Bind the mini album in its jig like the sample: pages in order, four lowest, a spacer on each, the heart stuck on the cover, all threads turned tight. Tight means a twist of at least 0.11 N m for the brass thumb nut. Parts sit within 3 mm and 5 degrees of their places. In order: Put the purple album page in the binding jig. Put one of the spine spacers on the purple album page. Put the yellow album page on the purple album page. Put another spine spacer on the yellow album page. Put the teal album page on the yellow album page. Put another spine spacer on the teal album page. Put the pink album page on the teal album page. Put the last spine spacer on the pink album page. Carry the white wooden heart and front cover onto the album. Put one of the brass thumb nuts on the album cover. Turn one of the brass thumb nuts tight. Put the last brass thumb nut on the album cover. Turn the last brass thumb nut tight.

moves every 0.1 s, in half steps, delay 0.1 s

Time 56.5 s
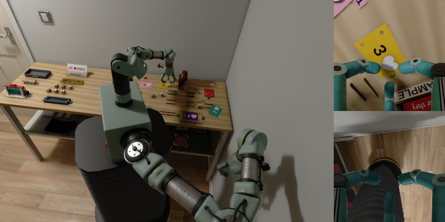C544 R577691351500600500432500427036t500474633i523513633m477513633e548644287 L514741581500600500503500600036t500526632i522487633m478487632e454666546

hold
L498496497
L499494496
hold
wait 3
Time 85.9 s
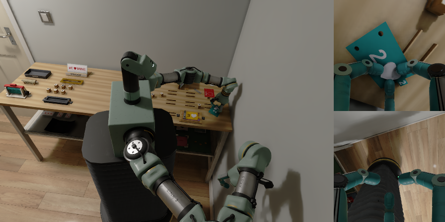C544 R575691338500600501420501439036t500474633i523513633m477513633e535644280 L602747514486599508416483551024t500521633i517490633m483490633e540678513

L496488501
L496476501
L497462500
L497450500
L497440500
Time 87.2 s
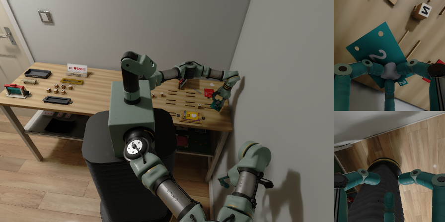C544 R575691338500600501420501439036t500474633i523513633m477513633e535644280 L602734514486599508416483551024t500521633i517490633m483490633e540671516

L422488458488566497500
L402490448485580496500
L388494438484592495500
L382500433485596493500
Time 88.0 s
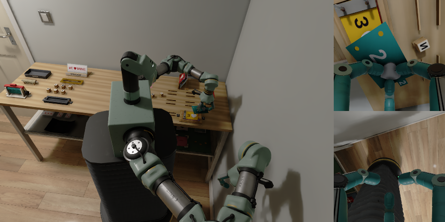C544 R575691338500600501420501439036t500474633i523513633m477513633e535644280 L569735495498600502496498600024t500521633i517490633m483490633e515673538

L450512472495538496500
hold
L492500496
hold
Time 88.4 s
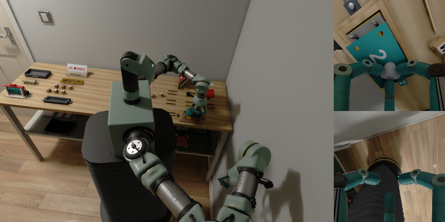C544 R575691338500600501420501439036t500474633i523513633m477513633e535644280 L563737492500600500513500599024t500521633i517490633m483490633e512674540

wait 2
L488500501
L478502501
L473504500
L476502501
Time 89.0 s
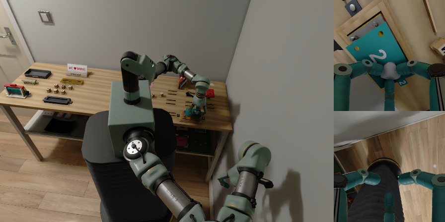C544 R575691338500600501421500439036t500474633i523513633m477513633e535644280 L561738492500600500513500599024t500521633i517490633m483490633e510674541

L483500500
L490500500
L494502499
L497504500
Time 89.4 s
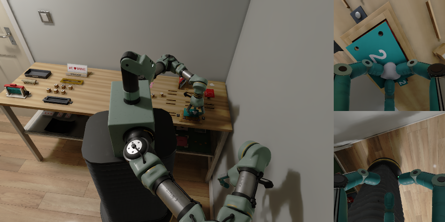C544 R575691338500600501420501439036t500474633i523513633m477513633e535644280 L559738492500600500513500599024t500521633i517490633m483490633e509674541

L497506500
L497508500
hold
hold
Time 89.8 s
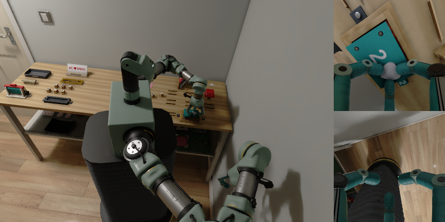C544 R575691338500600501420501439036t500474633i523513633m477513633e535644280 L558739492500600500513500599024t500521633i517490633m483490633e509675541

hold
hold
L498506501
L498512501
L498518501
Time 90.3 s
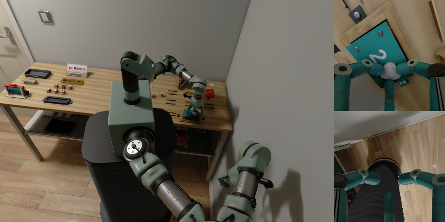C544 R575691338500600501421501439036t500474633i523513633m477513633e535644280 L558741492500600500513500599024t500521633i517490633m483490633e508676541

L499516498
L499512498
L499508498
Li485509489
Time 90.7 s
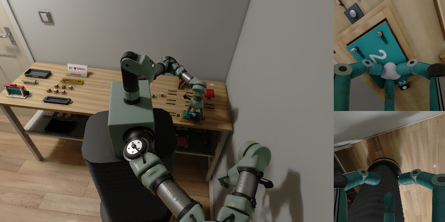C544 R575691338500600501421501439036t500474633i523513633m477513633e535644280 L558744492500600500513500599024t500521633i517490633m483490633e509677541

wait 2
Lt500492495i488507492m512506492
Lt500497499i496503498m504502498
Lt500501500i501500500m499500500
Lt500502500i502499500m498499500
Lt500503500i503498500m497498500
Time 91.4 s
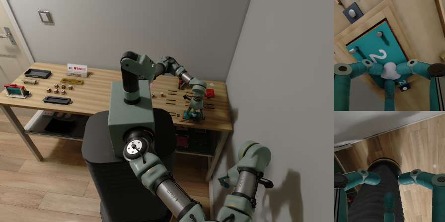C544 R575691338500600501421501439036t500474633i523513633m477513633e535644280 L558744492500600500513500599025t500521633i517491633m483491633e509677541

Lt500502500
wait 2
Lt500502500i502498500m498498500
L497488500i502498500
L497476500
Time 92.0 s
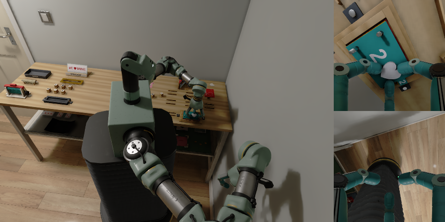C544 R575691338500600501421501439036t500474633i523513633m477513633e535644280 L559744492500600500513500599033t500525633i521488633m479488633e509677541

L498462501
L497456502
L492456506
L486464508
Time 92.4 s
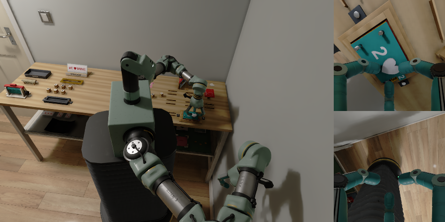C544 R575691338500600501420501439036t500474633i523513633m477513633e535644280 L558739492500600500513500599035t500526633i522487633m478487633e509675541

L486476508
hold
hold
hold
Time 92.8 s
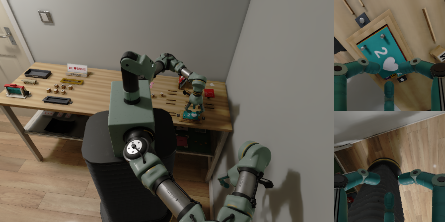C544 R575691338500600501421501439036t500474633i523513633m477513633e535644280 L557735493500600500513500599035t500526633i522487633m478487633e507673543

hold
L506484528500508500500
L514470559500516500500
L524452601500526500500
L529442625500534500500
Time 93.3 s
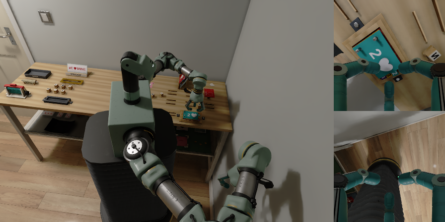C544 R575691338500600501420501439036t500474633i523513633m477513633e535644280 L558732498500600500518500598035t500526633i522487633m478487633e505671543

L532440642500538500500
L534440648500540500500
L537446652500540500500
L538452653502538499500
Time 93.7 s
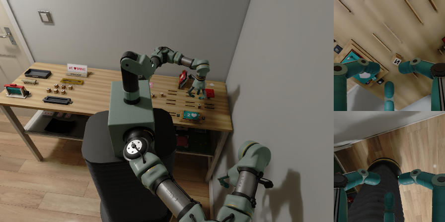C544 R575691338500600500421501439036t500474633i523513633m477513633e535644280 L564723521500600500538501593035t500526633i522487633m478487633e499664547

L539462655502536499500
L538472653502536499500
L536498647502540499500
L530530629502546499500
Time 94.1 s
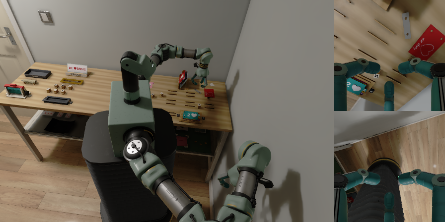C544 R575691338500600500420501439036t500474633i523513633m477513633e535644280 L572717550500600499558501581035t500526633i522487633m478487633e501659546

L521582589502548499500
L510620547503544500500
L502624513503530500500
L498600501
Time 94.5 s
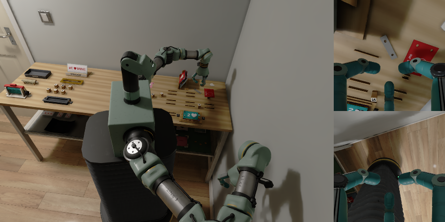C544 R575691338500600500421500439036t500474633i523513633m477513633e535644280 L574730561499600499575501566035t500526633i522487633m478487633e506663544

L498558497
hold
L498506497500500497500
hold
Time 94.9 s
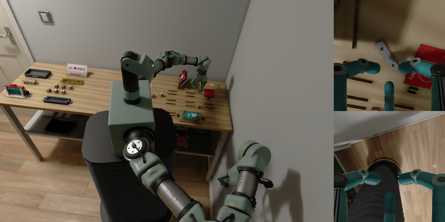C544 R575691338500600500421501439036t500474633i523513633m477513633e535644280 L574741561499600500578500563035t500526633i522487633m478487633e507669543

hold
hold
L494512505
L487526509500498500500
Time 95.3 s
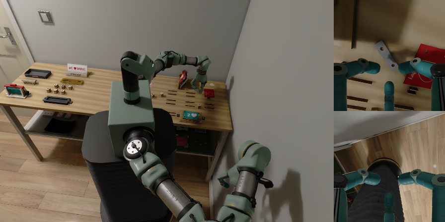C544 R575691338500600500420500439036t500474633i523513633m477513633e535644280 L574741561500600500578500563035t500526633i522487633m478487633e507669543

L487536509
L491532504
L496524501
L497516500
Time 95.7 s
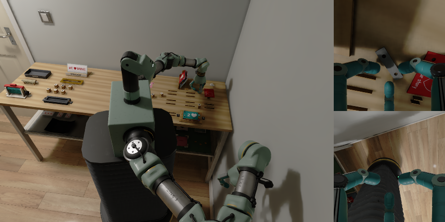C544 R575691338500600500420500439036t500474633i523513633m477513633e535644280 L573747563500600500577500564035t500526633i522487633m478487633e507672543

L499510498
hold
hold
hold
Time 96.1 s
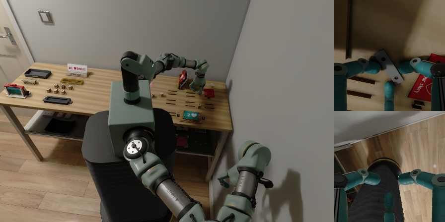C544 R575691338500600500421500439036t500474633i523513633m477513633e535644280 L573749563500600500577500564035t500526633i522487633m478487633e507673542

Lt500494500i496502500m504502500
Li495503500m504503500
Lt500494500m504503500
Lt500496500i495503500m505503500
Li495503500m505503500
